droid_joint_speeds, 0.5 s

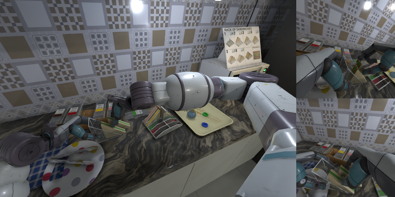R joints 94 64 -80 135 43 -68 103, 618 -147 179, 14 43 -89, 95 -30 0, 19, tips 21 30 153, 23 86 154, 8 54 93. L joints 49 27 -32 120 55 -66 56, 622 -65 148, -19 -75 -63, -97 22 2, 51, tips 22 -22 153, 30 -94 155, 6 -94 154. Torso joints 499. Base. Head -34 35. Camera 176 -49 595, 68 -46 -57, -56 -83 0

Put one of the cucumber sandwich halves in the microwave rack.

[0.00, 0.01, 0.00, 0.00, 0.00, 0.00, 0.00, 0.85, 0.000, 0.007, 0.000, 0.000, -0.004, 0.000, 0.000, 0.000, 0.000, 0.00, 0.00, 0.00, 0.00, 0.00, 0.00, 0.00, 0.69, 0.000, 0.000, 0.000, 0.000, 0.000, 0.000, 0.000, 0.000, 0.000, 0.000, 0.000, 0.000, 0.000, 0.00, 0.00]
